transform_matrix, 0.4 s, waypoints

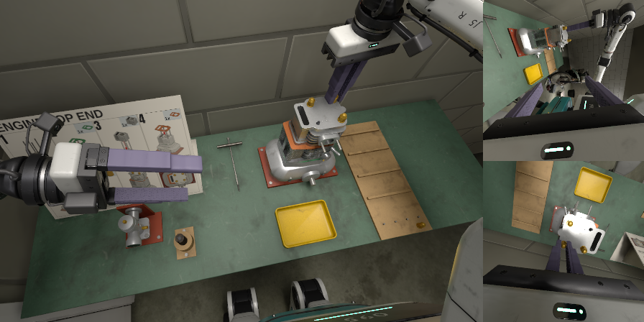R 552 -132 275, 0 0 -100, -19 98 0, 13. L 360 200 335, 0 -94 -34, 1 -34 94, 110. Base. Camera 204 136 708, 44 -7 -90, -14 -99 1
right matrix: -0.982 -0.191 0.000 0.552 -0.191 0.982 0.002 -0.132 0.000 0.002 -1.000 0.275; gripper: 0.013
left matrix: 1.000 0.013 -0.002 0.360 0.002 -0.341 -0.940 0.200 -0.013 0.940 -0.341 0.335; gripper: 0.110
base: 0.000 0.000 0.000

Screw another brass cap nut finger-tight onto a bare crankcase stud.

right matrix: -0.784 0.621 0.001 0.552 0.621 0.784 0.001 -0.132 0.000 0.001 -1.000 0.275; gripper: 0.000
left matrix: 1.000 0.016 0.000 0.360 0.005 -0.337 -0.941 0.200 -0.015 0.941 -0.337 0.334
